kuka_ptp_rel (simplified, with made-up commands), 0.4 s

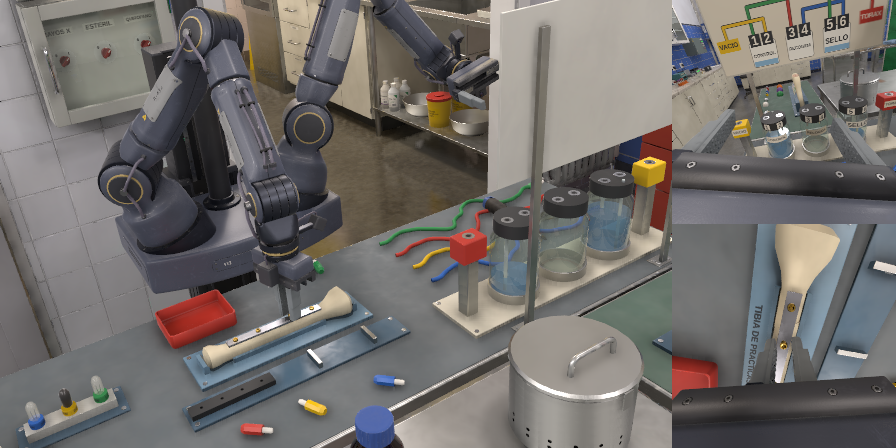R joints -58 57 -50 107 32 42 69, 422 -55 53, 1 0 -100, 96 28 0, 17. L joints 65 6 -20 113 90 85 25, 318 544 299, 100 -4 -8, -6 -96 -27, 110. Torso joints 538. Base. Camera 1340 -429 741, -78 41 -47, 51 86 -9

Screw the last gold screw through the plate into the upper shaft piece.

R: PTP_REL {A1 6.84, A2 -5.42, A3 10.50, A4 0.24, A5 -14.32, A6 -3.60, A7 -36.12}
L: PTP_REL {A1 0.00, A2 -0.05, A3 0.00, A4 -0.03, A5 -0.02, A6 -0.01, A7 0.08}
